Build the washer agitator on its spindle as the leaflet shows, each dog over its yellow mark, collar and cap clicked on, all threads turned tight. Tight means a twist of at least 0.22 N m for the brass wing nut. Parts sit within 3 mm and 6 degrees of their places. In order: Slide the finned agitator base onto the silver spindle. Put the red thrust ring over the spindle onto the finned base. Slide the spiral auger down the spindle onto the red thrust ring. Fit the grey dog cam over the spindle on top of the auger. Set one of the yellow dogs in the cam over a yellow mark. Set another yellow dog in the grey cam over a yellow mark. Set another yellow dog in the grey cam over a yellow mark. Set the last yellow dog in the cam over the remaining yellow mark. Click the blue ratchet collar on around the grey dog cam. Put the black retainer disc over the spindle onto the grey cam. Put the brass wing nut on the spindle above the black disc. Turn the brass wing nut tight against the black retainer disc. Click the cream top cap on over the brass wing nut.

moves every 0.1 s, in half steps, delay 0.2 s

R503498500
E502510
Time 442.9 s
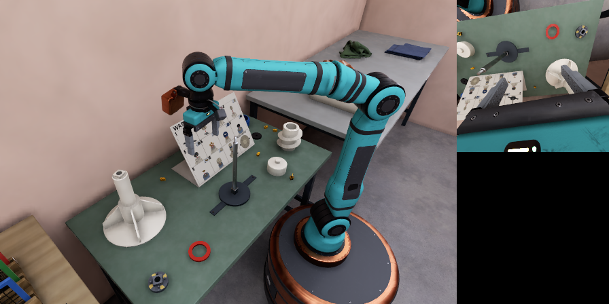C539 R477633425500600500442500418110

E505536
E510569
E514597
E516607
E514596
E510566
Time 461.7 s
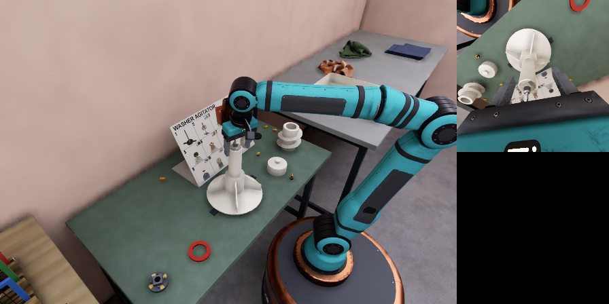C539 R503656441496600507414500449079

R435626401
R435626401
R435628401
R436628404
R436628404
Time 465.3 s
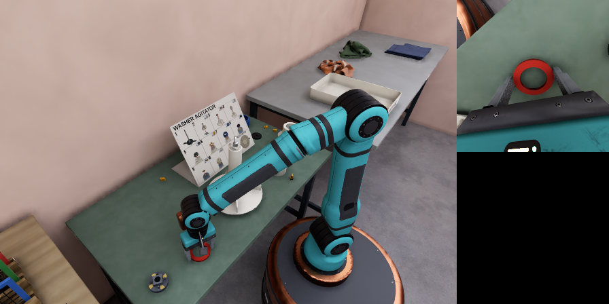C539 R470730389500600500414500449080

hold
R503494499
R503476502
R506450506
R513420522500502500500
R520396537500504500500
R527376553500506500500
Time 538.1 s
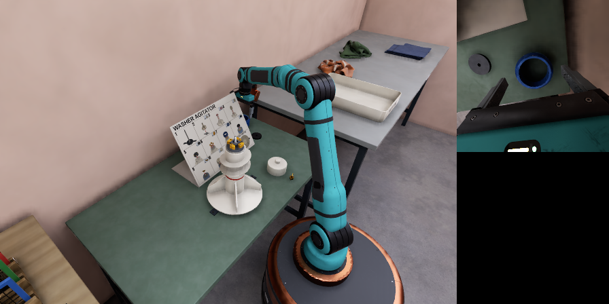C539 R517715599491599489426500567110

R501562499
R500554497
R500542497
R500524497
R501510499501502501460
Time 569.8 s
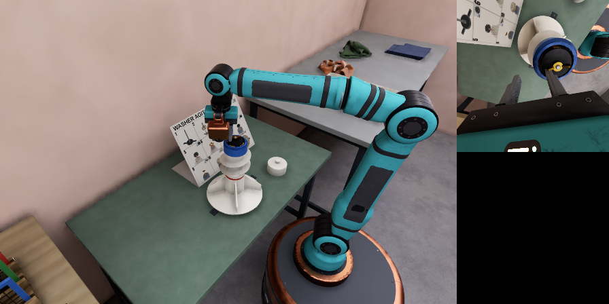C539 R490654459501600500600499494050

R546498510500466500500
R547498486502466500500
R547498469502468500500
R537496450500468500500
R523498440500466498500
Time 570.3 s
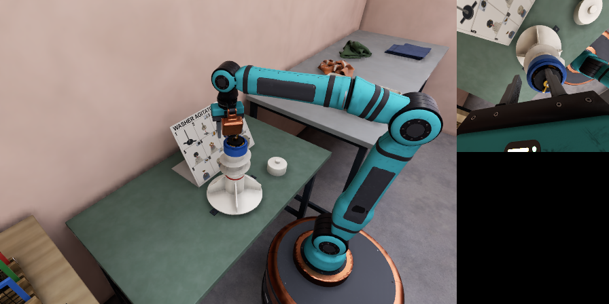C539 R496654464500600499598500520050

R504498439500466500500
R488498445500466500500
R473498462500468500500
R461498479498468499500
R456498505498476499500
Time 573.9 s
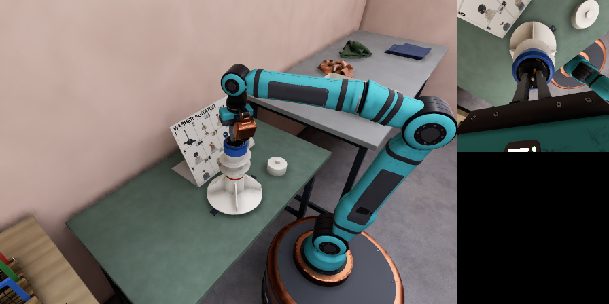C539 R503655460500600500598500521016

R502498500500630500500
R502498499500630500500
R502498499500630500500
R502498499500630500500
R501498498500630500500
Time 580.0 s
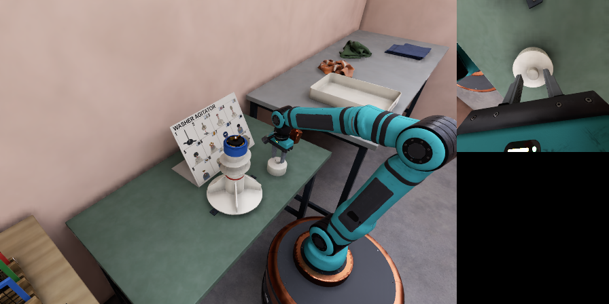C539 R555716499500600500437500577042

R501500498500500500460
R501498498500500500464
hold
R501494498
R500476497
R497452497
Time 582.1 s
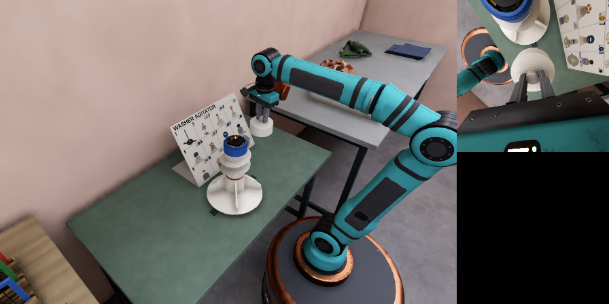C539 R530650485501600501437500578025

R410424417
R419470422
R432512429
R455540451
R474542469
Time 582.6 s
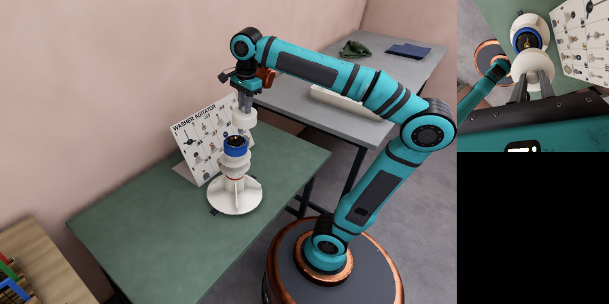C539 R509629467501600501437500578025

R490530487
R497514495
hold
hold
R501512498
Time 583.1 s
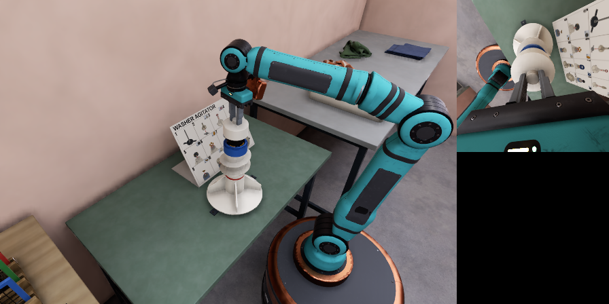C539 R503636460500600500437500577025

R501524498
R503536500
R503536500
R503534500
R501530498
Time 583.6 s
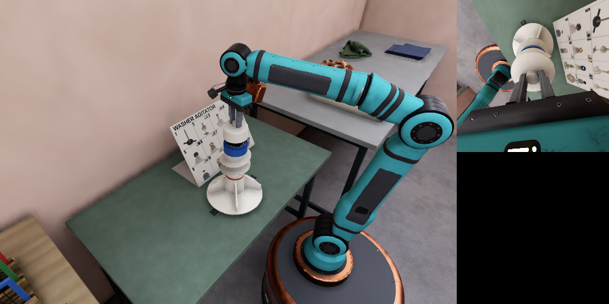C539 R503640460500600500437500577025

R501526498
R501522498
R503520500
R501518498
R500524500
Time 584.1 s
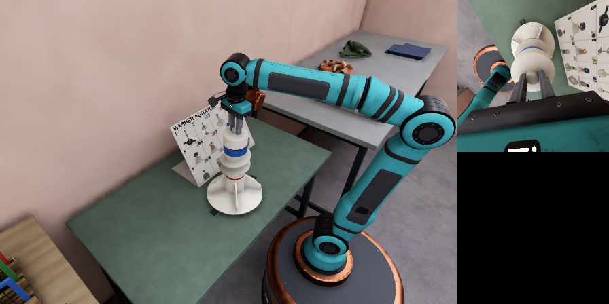C539 R503647460500600500437500577025

R500528500
R500530500
hold
hold
R500522500
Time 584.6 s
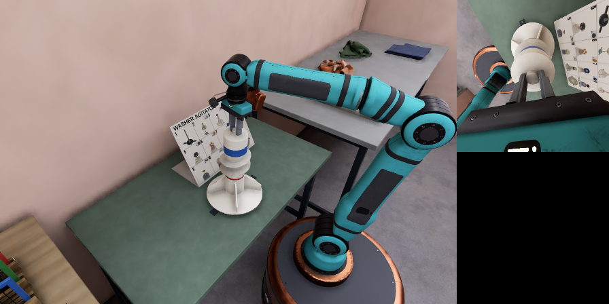C539 R503647460500600500437500578025

R501512498
R501506498
R501500498
R501498498
R501498498500500500518
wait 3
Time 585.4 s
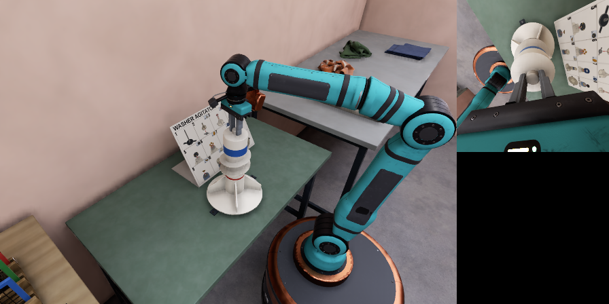C539 R503647460500600500437500578035

R503494500
R503480500
R501462498
R501438498
R501424498
R503416500
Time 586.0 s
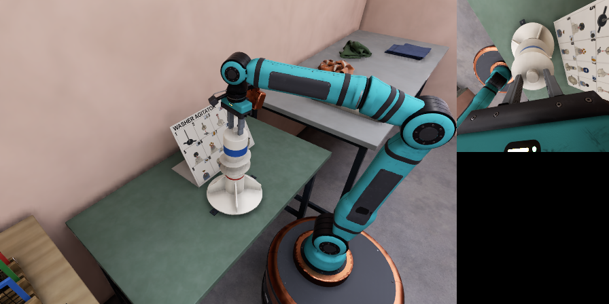C539 R503645460500600500437500578043

R503418500
R503432500
R501448498
R501470498
R501484498
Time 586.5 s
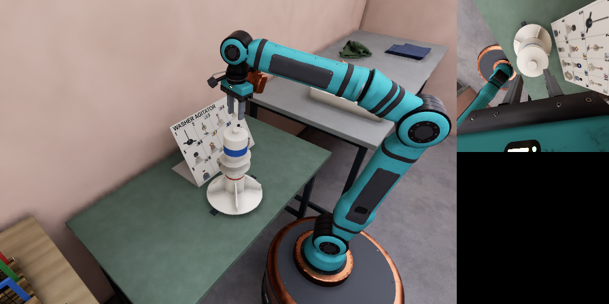C539 R503628460500600500437500578043

hold
hold
hold
hold
hold
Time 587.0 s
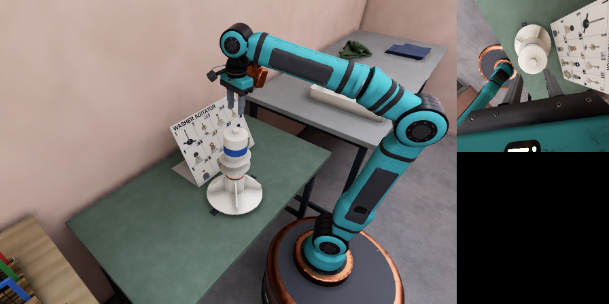C539 R503625460500600500437500578043

hold
hold
hold
hold
hold
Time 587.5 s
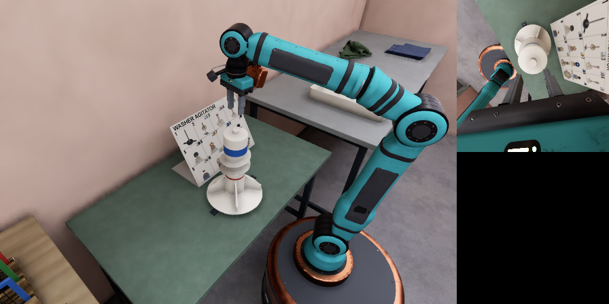C539 R503625460500600500437500578043

hold
hold
hold
hold
hold
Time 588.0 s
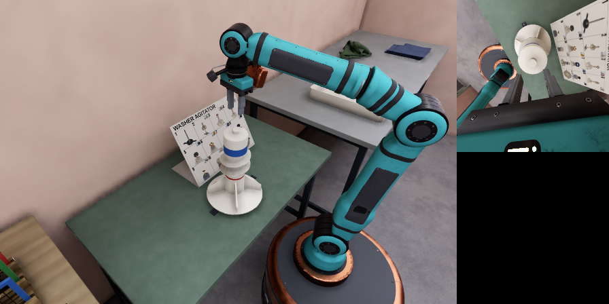C539 R503625460500600500437500578043

done
